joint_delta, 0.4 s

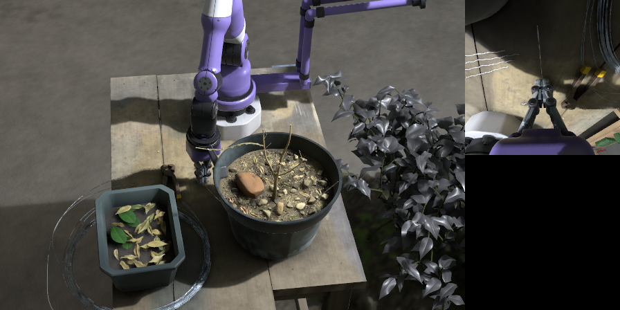R joints 19 13 137 3 33 -40, 193 -79 14, -7 -2 -100, 33 -94 0, 0. Camera 1344 -163 1200, -71 9 -70, 12 99 1

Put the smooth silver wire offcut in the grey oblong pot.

R498409484505607493500
